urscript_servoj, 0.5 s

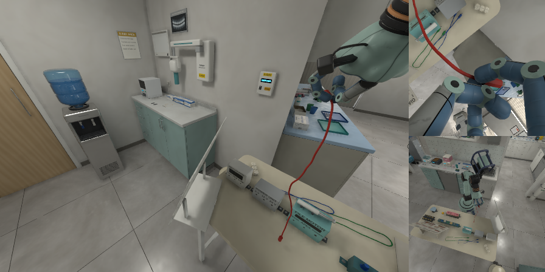R joints 6 -16 74 0 83 6, 387 -38 1423, 50 -6 -87, 84 -20 50, 14, tips 0 28 100, 8 1 128, -8 1 128. Torso joints 250. Base. Camera 64 217 1521, 85 7 -52, 8 -100 0
servoj([0.1092, -0.2795, 1.2879, 0.0063, 1.4511, 0.1130])
rq_move(231)
set_thumb([0.000, 0.028, 0.100])
set_index([0.008, 0.001, 0.128])
set_middle([-0.008, 0.001, 0.128])
set_torso([0.250])
set_base([0.000, 0.000, 0.0000])

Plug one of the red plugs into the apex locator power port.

servoj([0.0237, -0.3419, 1.7580, -0.0391, 1.0730, 0.3614])
rq_move(255)
set_index([-0.003, 0.001, 0.120])
set_middle([0.003, 0.001, 0.121])
